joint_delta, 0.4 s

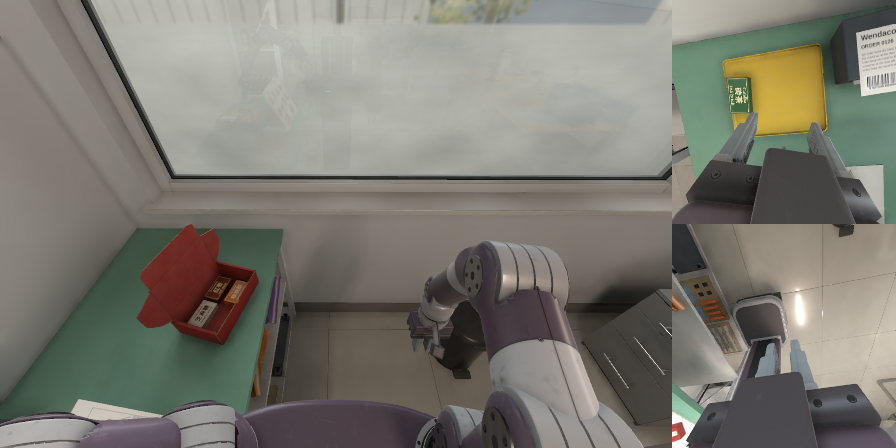R joints 9 -4 72 89 0 29 -9, 314 -226 138, -12 2 -99, 1 -100 -2, 20. L joints 106 45 17 80 3 20 -35, -80 707 167, -7 31 -95, 95 -27 -16, 72. Torso joints 791. Base. Camera 22 3 871, 72 0 -69, 1 -100 0

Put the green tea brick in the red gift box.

R500500500500499500501500 L592698439286579555437503 B500500500
